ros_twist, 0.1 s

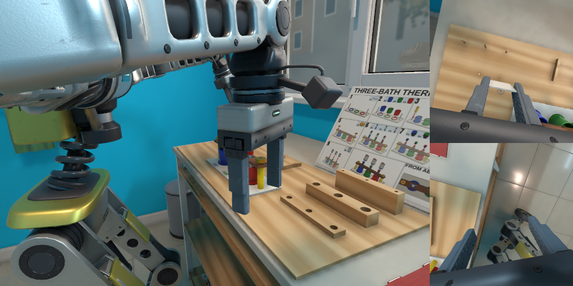R 314 -355 172, 0 0 -100, -77 -63 0, 80. L 475 347 214, 34 6 -94, 18 -98 0, 35. Base. Camera 203 -647 325, 17 95 -26, 98 -19 -5

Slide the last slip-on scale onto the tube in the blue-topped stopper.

right_twist: {linear: {x: 0.000, y: 0.000, z: 0.000}, angular: {x: 0.00, y: 0.00, z: 0.00}}
right_gripper: {position: 0.080}
left_twist: {linear: {x: -0.096, y: -0.199, z: 0.117}, angular: {x: 0.00, y: 0.00, z: 0.00}}
left_gripper: {position: 0.029}
cmd_vel: {linear: {x: 0.000, y: 0.000}, angular: {z: 0.00}}
